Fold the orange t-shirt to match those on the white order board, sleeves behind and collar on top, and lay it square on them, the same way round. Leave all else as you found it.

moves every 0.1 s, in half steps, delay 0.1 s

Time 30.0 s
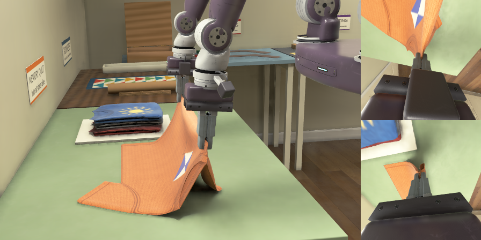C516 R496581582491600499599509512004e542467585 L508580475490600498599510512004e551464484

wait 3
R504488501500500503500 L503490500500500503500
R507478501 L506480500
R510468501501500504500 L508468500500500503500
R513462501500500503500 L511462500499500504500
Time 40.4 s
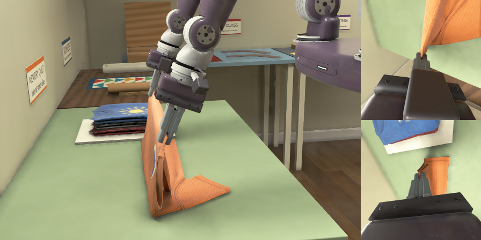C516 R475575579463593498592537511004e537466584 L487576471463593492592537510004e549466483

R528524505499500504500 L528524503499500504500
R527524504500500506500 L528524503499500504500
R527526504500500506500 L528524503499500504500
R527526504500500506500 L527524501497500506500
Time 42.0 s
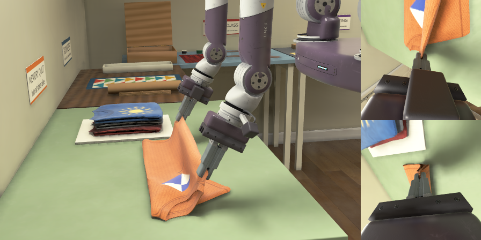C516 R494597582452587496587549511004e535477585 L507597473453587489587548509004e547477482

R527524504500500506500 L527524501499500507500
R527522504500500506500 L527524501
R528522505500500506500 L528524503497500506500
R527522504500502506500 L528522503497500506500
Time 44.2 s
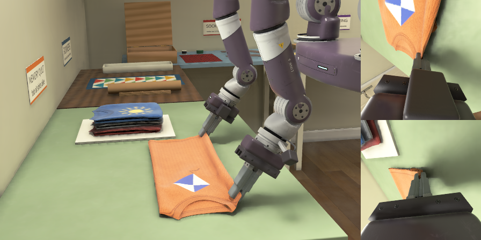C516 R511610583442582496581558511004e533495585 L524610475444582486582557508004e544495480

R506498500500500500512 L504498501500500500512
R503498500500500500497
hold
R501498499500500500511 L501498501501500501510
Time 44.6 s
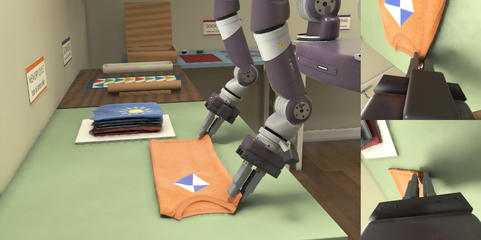C516 R512610583443582496581557510015e533495585 L525610475444582486582557508016e544495480

R503496500
L503496500500500500500
R506496500 L506494500
R507496501 L507496501
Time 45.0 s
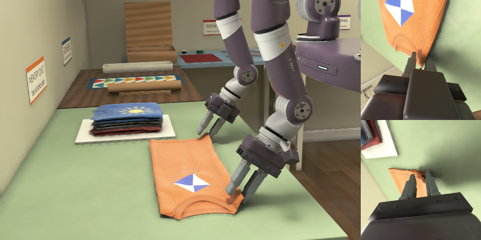C516 R512610583443582496581557511026e533494584 L525610476444582486582557508026e544495480

R510496501 L510498501
R514496503 L513498501
R518496501 L518494501
R523496503 L523494503
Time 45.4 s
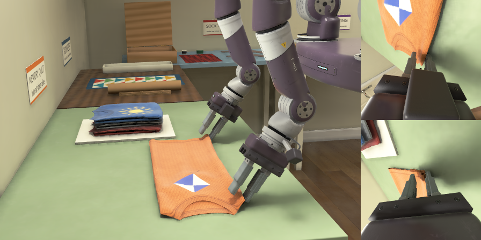C516 R514609584443582496581557511026e534494585 L527609476444582486582557508026e545495480

R525492503 L525492503
R527490504500500500505 L527490504499500499505
R528486503501500499500 L528484505
R528480503501500496507 L530480507501500496505
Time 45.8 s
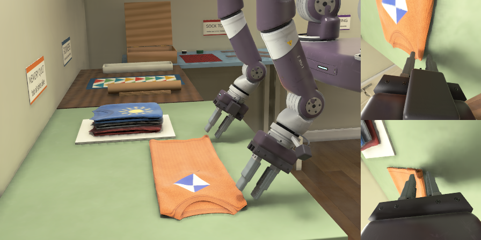C516 R519608584443582496581557511031e535494585 L532608476445582486582557507031e546494480

R530474501501500490500 L528474508503498491500
R528468500500500486508 L527468510504500484507
R523464500500500483500 L520464511506500483500
R514464500501500482507 L513464510506500483508
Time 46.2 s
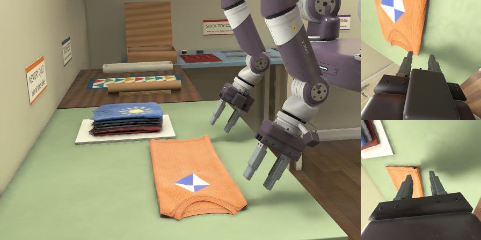C516 R524603584448585497585552511044e537487585 L537603478450585487585551509043e548487481

R508464497500500480500 L509464508504500482500
R506464497500500480508 L504464507504500482507
R504464499501500482500 L501464507506500483500
R503464497501500482506 L501464507506500483507
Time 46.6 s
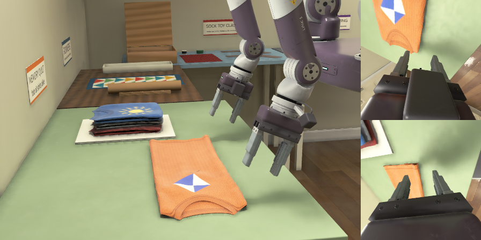C516 R526595584461592497591539511059e540474585 L539595480462592490592539511058e551475483

R503466497501500482500 L503466506506502483500
R501468499501500484505 L500468506504502484504
R501474499500500486500 L499474504503500486500
R499476499500500489500 L499478504504500487503
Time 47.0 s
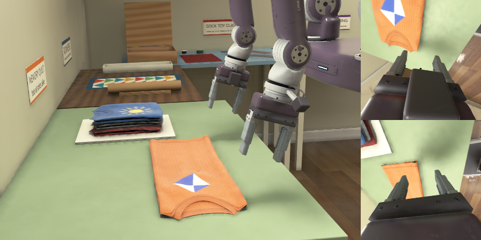C516 R527588583472596498595528512070e545464585 L539588481473596494595528511069e555464484

R500482500501500490500 L500480503503500491500
R501486499501500493500 L501484501501500493500
R500490500
R500496500499500499506 L501496501
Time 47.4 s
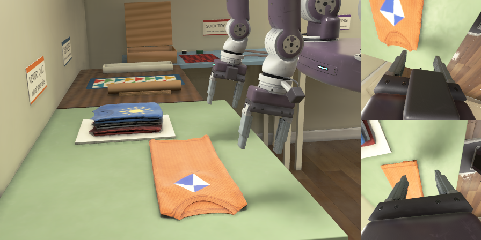C516 R526585583478598499597522512070e547460585 L538585482479598495597522512072e558460485

R501498501
R501498501500500500497
R503498500
hold
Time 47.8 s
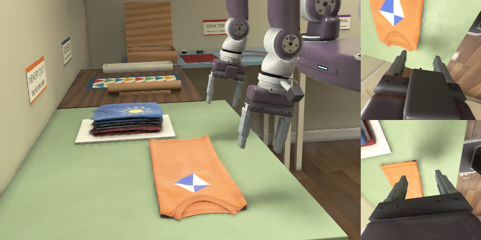C516 R526584583479598499597521512072e548459585 L538585482479598495597521512072e558459486

hold
hold
B500498504
B498492516
B496483533
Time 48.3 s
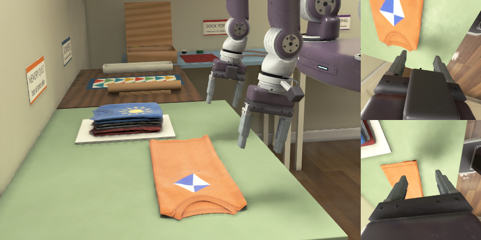C516 R526584583479598499597521512072e547459585 L539585482479598495597521512072e558459486

B495475549
B494468561
B493464569
B493463571
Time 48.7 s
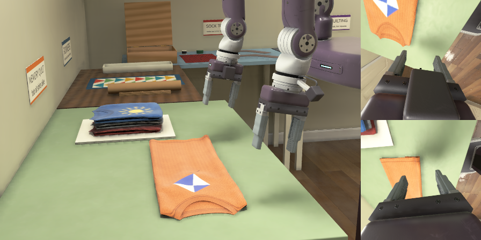C516 R523584580479598496595521524072e544459585 L548585481480598493595521524072e567459488

B494466567
B494470559
B495476547
B497485530
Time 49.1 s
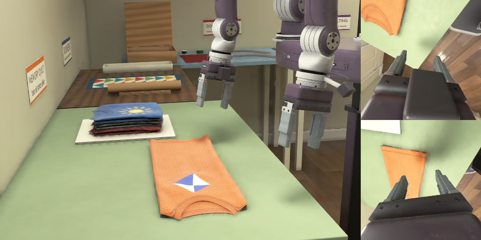C516 R519585577480598492589521540072e538459584 L560584483482598489589521540072e579459493

hold
hold
hold
hold
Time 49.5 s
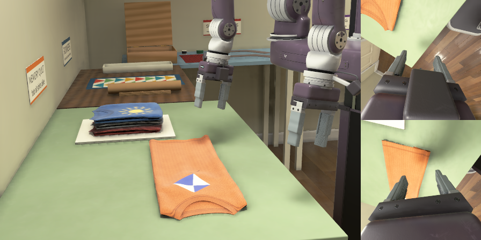C516 R517585575481598491586521546072e536459583 L565584485482598488586521546072e582459495

hold
hold
R499498499499496499500 L497498506501498499500
R496498490500494497500 L493500507503494500500
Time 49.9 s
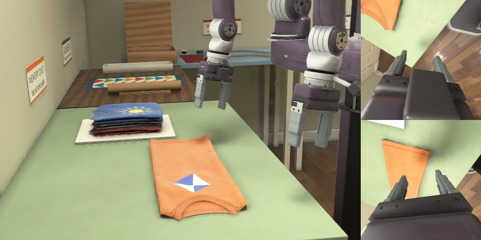C516 R517584574481598491586521546072e536459583 L565585484482598488586521546072e582459495

R491500486501490499500 L489500511506490500500
R491500483503488497500 L487498516506490500500
R489498480503486497500 L485498518504488499500
R487498479503486497500 L480500523506486497500
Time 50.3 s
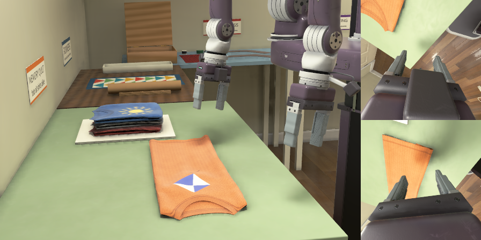C516 R515585572483598491583519552072e536460582 L563585486483598490583519552072e581459497

R483500475503482497500 L476500524507482499500
R483500472504480496500 L475500526508480497500
R484500473506482497500 L476500524507482499500
R486500475503486497500 L479500521506486497500
